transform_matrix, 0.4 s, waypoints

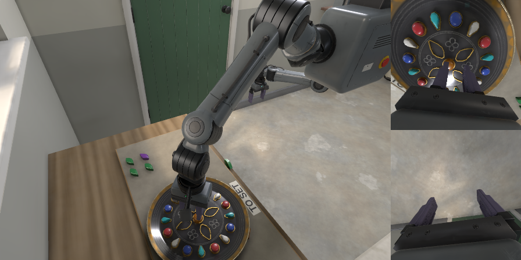R 529 -81 577, 0 0 -100, 0 100 0, 94. L -162 771 825, 0 0 -100, 72 70 0, 34. Base. Camera -474 922 1410, 68 -36 -64, -47 -88 -1
right matrix: -1.000 0.000 0.000 0.529 0.000 1.000 0.000 -0.081 0.000 0.000 -1.000 0.577; gripper: 0.094
left matrix: -0.697 0.717 0.002 -0.162 0.717 0.697 0.002 0.771 0.000 0.003 -1.000 0.825; gripper: 0.034
base: 0.000 0.000 0.000

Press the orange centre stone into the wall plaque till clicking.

right matrix: -1.000 0.000 0.000 0.528 0.000 1.000 0.000 -0.081 0.000 0.000 -1.000 0.577
left matrix: -0.698 0.716 0.001 -0.159 0.716 0.698 0.001 0.773 0.000 0.002 -1.000 0.811
